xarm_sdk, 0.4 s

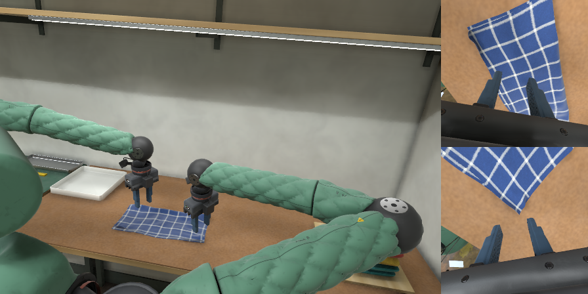R 573 -284 87, 15 -1 -99, 77 -62 12, 40. L 658 -54 96, 3 -2 -100, 82 -58 3, 40. Base. Camera -257 -395 680, 93 7 -35, 11 -99 7
right.set_servo_cartesian([573.3, -283.8, 86.7, 172.9, -4.7, 51.6])
right.set_gripper_position(309)
left.set_servo_cartesian([658.3, -53.8, 96.0, 178.1, 0.1, 54.8])
left.set_gripper_position(307)
base.move(0.0, 0.0, 0.0)

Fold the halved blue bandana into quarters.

right.set_servo_cartesian([582.0, -287.4, 88.8, 175.8, -5.4, 36.5])
left.set_servo_cartesian([697.8, -89.9, 99.8, 181.2, 1.4, 40.9])
